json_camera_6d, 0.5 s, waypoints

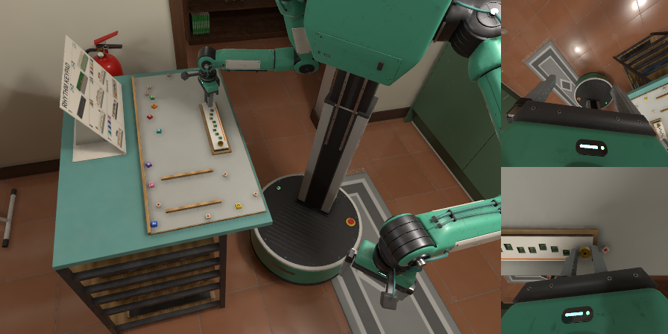R -177 -277 1507, -7 62 78, -43 -72 54, 28. L 262 258 792, -6 63 78, -87 -41 26, 110. Base. Camera 1063, 6 -63 -78
{"right": {"position": [-0.177, -0.277, 1.507], "rotation": [-0.899, 0.298, -0.321, -0.432, -0.723, 0.539], "gripper": 0.028}, "left": {"position": [0.262, 0.258, 0.792], "rotation": [-0.484, 0.664, -0.570, -0.873, -0.410, 0.264], "gripper": 0.110}, "base": [0.000, 0.000, 0.000]}

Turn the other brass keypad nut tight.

{"right": {"position": [-0.176, -0.277, 1.508], "rotation": [0.035, 0.782, -0.623, -0.997, -0.017, -0.078], "gripper": 0.028}, "left": {"position": [0.263, 0.257, 0.792], "rotation": [-0.484, 0.664, -0.570, -0.873, -0.410, 0.263], "gripper": 0.110}, "base": [0.000, 0.000, 0.000]}
